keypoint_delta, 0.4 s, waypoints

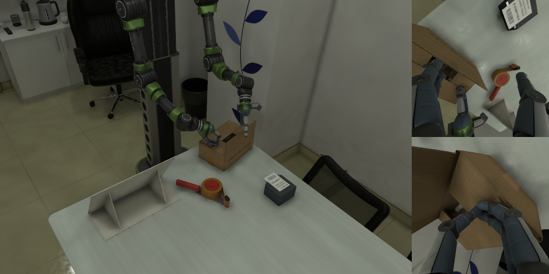R 87 1243 1512, 51 86 9, -86 52 -6, 0, tips 0 -6 145, 12 3 145, -12 1 145. L 230 1106 1468, 5 97 -22, -3 -22 -98, 126, tips 0 75 145, 12 -74 146, -12 -74 147. Base. Camera 2131, 1 62 78, 100 -2 0

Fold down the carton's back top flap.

R500504501500501500500501500t500502498i500502501m500501500 L508495488507497498478503496t500500500i500500500m500500500 B500500500
